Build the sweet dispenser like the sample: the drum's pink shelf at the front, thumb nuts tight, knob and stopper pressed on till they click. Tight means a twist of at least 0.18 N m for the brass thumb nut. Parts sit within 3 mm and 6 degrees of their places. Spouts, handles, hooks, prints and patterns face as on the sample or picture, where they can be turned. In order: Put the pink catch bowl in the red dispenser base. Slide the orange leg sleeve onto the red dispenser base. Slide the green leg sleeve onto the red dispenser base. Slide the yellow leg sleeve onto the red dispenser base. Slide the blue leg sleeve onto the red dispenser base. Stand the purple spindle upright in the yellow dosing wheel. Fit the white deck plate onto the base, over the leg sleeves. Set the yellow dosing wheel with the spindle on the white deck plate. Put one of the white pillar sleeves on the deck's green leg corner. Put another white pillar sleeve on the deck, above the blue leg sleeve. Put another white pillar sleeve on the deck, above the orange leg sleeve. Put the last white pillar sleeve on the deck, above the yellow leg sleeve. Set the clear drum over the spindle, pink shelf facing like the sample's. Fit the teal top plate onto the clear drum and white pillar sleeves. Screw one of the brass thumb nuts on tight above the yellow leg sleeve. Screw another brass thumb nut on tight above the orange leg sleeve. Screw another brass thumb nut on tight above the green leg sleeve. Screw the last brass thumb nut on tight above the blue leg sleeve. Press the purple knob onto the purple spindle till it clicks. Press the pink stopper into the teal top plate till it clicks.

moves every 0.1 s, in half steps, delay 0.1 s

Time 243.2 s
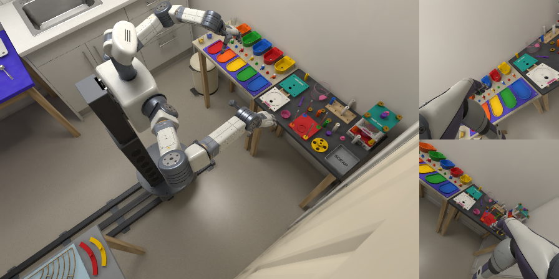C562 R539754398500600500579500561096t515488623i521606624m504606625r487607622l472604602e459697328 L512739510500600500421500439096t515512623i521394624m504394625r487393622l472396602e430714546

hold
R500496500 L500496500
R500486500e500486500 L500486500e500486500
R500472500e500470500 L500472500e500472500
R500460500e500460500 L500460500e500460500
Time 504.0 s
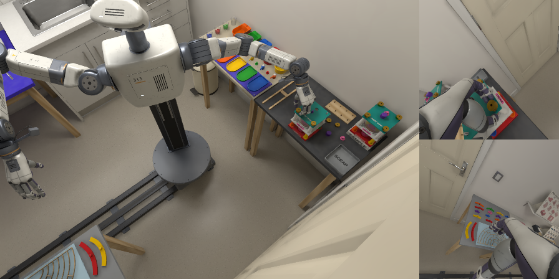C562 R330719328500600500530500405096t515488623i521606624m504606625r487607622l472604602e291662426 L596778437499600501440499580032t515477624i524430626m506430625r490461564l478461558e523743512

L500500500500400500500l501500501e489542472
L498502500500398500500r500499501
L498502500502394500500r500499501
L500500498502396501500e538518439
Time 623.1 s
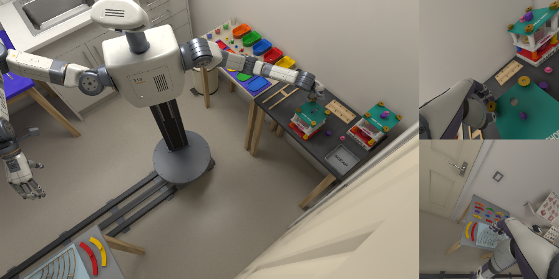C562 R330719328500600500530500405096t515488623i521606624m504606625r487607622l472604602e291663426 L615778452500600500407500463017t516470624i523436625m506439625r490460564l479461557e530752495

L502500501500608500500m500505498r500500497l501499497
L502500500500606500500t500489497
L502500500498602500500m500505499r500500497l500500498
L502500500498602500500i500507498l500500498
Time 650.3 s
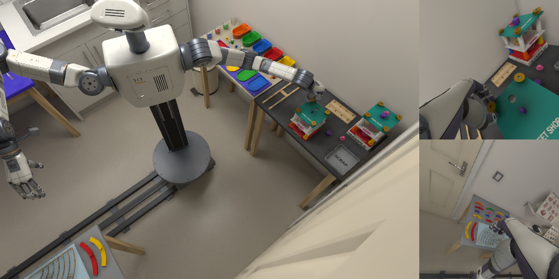C562 R330719328500600500530500405096t515488623i521606624m504606625r487607622l472604602e291663426 L615779452500600501405500469020t515473624i524436625m506439626r490460566l479461560e529749500

L500502500500596500500t500488497m500501498r500500497
L502502500500602500500t500488497i499508498m500503498l501500497
L504502499500598500500t500488497i499509497m500504498r500500497
L504500499500596500500t500488497i498509497m500505498r500500497l501499497
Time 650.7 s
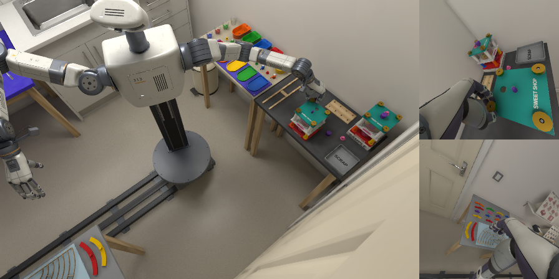C562 R330719328500600500530500405096t515488623i521606624m504606625r487607622l472604602e291662426 L615779452500600501408500539017t515470624i525437626m506438625r490460563l479461557e527742509

L504500499498596500500r500500497
L504500499498596500500r500500497l500500498
L504500499498596500500m500503499r500499497l500500498
L503500497500600500500
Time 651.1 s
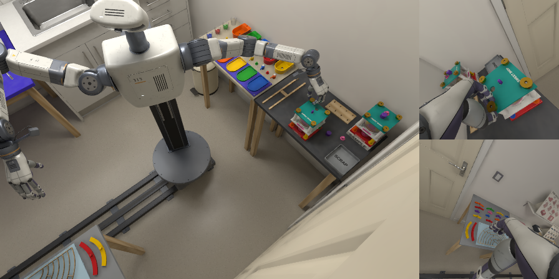C562 R330719328500600500530500405096t515488623i521606624m504606625r487607622l472604602e291662426 L615779452500600501455500590017t516470625i524437626m506439625r490460560l479460554e535736506

L503500497500588500500r500499498l500499498
L503500497500568500500
L501500498500544500500
Lt495487496r500499499l500499499
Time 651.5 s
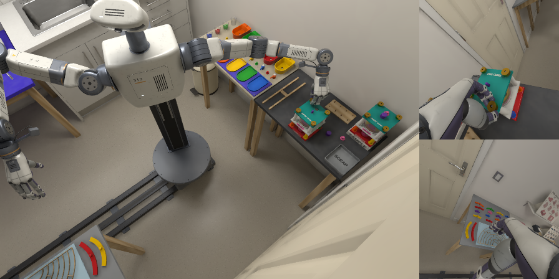C562 R330719328500600500530500405096t515488623i521606624m504606625r487607622l472604602e291662426 L616779451501600500514500599017t519471625i524437626m506440624r490459557l478459552e545729496

L500500500500504502500
hold
Lt494488496r499499499
L500500498500498500500t497494499i500504499m500501500
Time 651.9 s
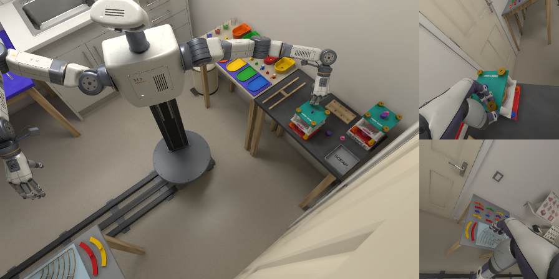C562 R330719328500600500530500405096t515488623i521606624m504606625r487607622l472604602e291662426 L616779452500600500516500599017t519470625i524437626m506440625r490458557l478458551e546729495

L498500499500496500500t500501500i500499500m500499500r500501500
L498500500500482500500t500502500i500497500m500497500r501501501
L498500500500464500500t500504500i500495500m500495500
L498500500500440500500t499506500i500493500m500491500r500500502l500501502
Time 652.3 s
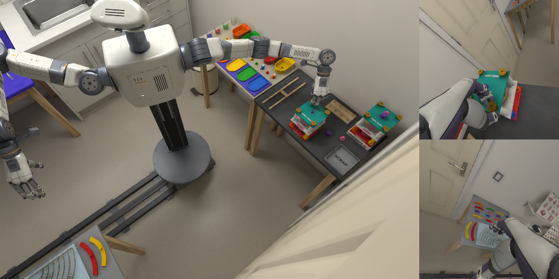C562 R330719328500600500530500405096t515488623i521606624m504606625r487607622l472604602e291662426 L616779451500600500501500600023t519474625i524434626m506437625r491459557l478458551e542731499

L499500502500418500500t498505500r499500504l500501503
L499500502500404500500t497502499i500498499r499501503
L498500500498402500500r500501506l501502505e446538532
L500500498498404500500t498499500l501501504e456542513
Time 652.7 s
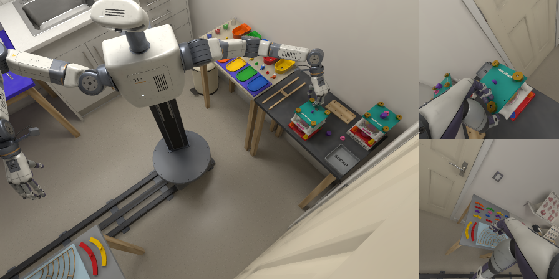C562 R330719328500600500530500405096t515488623i521606624m504606625r487607622l472604602e291662426 L615779452500600501439499579033t516478624i524430625m506430625r490460561l478460555e530739508

L500500498500404500500r500500504l501501504
L500500500500402500500r500500502
L500500500500400498500
L500500500500398500500r500500501l500500501
